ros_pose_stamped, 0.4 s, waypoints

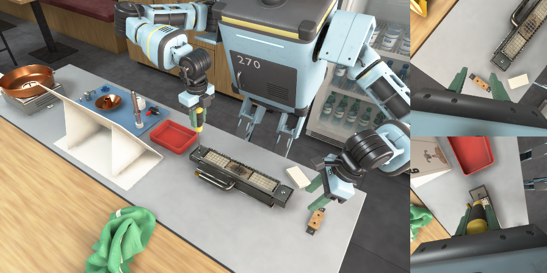R 407 -69 196, 0 1 -100, -99 17 1, 29. L 458 345 153, 16 -34 -93, -90 -44 1, 51. Base. Camera 1006 387 802, -60 -43 -67, -57 82 -1
right_pose: {position: {x: 0.4067, y: -0.0695, z: 0.1963}, orientation: {x: -0.644, y: 0.765, z: 0.006, w: 0.002}}
right_gripper: {position: 0.0290}
left_pose: {position: {x: 0.4577, y: 0.3446, z: 0.1528}, orientation: {x: 0.834, y: -0.518, z: 0.161, w: 0.104}}
left_gripper: {position: 0.0505}
base: {forward: 0.0000, left: 0.0000, turn_left: 0.000}

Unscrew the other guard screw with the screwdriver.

right_pose: {position: {x: 0.4053, y: -0.0712, z: 0.1924}, orientation: {x: -0.927, y: 0.374, z: 0.005, w: 0.003}}
right_gripper: {position: 0.0003}
left_pose: {position: {x: 0.4579, y: 0.3445, z: 0.1525}, orientation: {x: 0.834, y: -0.518, z: 0.161, w: 0.104}}
